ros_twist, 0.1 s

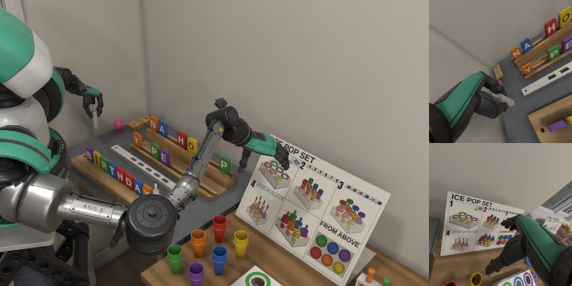R 622 -52 310, 13 11 -99, 99 -4 12, 96, tips 15 -12 123, 21 106 124, 4 106 125, -13 107 122, -28 104 102. L 170 582 179, 0 1 -100, -82 -57 0, 11, tips 15 -31 125, 24 -58 126, 6 -57 125, -10 -42 56, -22 -42 51. Base. Camera 243 -942 993, 22 81 -54, 97 -25 2

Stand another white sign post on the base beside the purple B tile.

right_twist: {linear: {x: 0.000, y: 0.000, z: 0.000}, angular: {x: 0.00, y: 0.00, z: 0.00}}
right_gripper: {position: 0.096}
right_thumb: {thumb_x: 0.000, thumb_y: 0.000, thumb_z: 0.000}
right_index: {index_x: 0.000, index_y: 0.000, index_z: 0.000}
right_middle: {middle_x: 0.000, middle_y: 0.000, middle_z: 0.000}
right_ring: {ring_x: 0.000, ring_y: 0.000, ring_z: 0.000}
right_little: {little_x: 0.000, little_y: 0.000, little_z: 0.000}
left_twist: {linear: {x: -0.157, y: -0.168, z: -0.012}, angular: {x: 0.00, y: 0.00, z: -0.24}}
left_gripper: {position: 0.000}
left_thumb: {thumb_x: 0.000, thumb_y: 0.000, thumb_z: 0.000}
left_index: {index_x: 0.000, index_y: 0.000, index_z: 0.000}
left_middle: {middle_x: 0.000, middle_y: 0.000, middle_z: 0.000}
left_ring: {ring_x: 0.000, ring_y: 0.000, ring_z: 0.000}
left_little: {little_x: 0.000, little_y: 0.000, little_z: 0.000}
cmd_vel: {linear: {x: 0.000, y: 0.000}, angular: {z: 0.00}}
